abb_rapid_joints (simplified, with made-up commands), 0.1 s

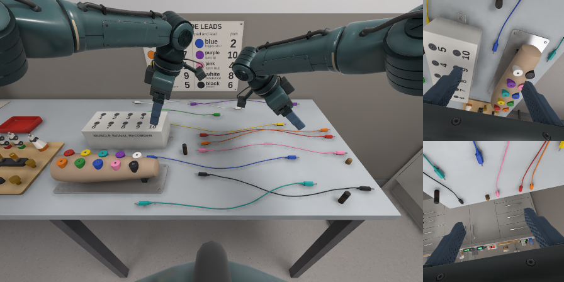R joints 110 8 -132 63 94 -100 -47, 572 -237 173, 0 -72 -69, 100 1 -1, 88. L joints 112 10 -120 61 108 -95 -45, 567 152 192, -2 35 -93, -100 -4 1, 89. Torso joints 331. Base. Head 0 42. Camera 113 0 486, 74 0 -67, 0 -100 0
T_ROB_R: MoveAbsJ [109.8,7.9,-131.7,63.0,93.6,-99.9,-46.9], v10, fine, tool0;
T_ROB_R: g_MoveTo 87.8;
T_ROB_L: MoveAbsJ [111.7,9.8,-120.2,60.7,107.5,-94.6,-44.8], v10, fine, tool0;
T_ROB_L: g_MoveTo 88.7;
Set_torso [331.0];
Set_base [0.0,0.0,0.0];
Set_head [0.1,42.1];

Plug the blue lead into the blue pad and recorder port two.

T_ROB_R: MoveAbsJ [105.0,7.5,-132.0,62.1,91.5,-97.5,-44.5], v300, fine, tool0;
T_ROB_R: g_MoveTo 47.8;
T_ROB_L: g_MoveTo 48.7;
